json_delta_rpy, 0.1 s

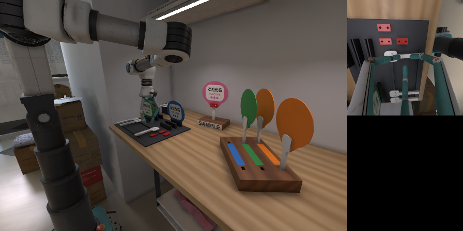R 437 -38 900, -9 1 -100, -86 51 8, 33, tips 0 -23 199, 20 11 200, -20 12 199. Base. Camera 5 -786 1209, 61 73 -31, 76 -65 -4

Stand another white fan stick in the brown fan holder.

{"arm": {"position": {"x": 0.1, "y": -0.6, "z": -5.8}}}
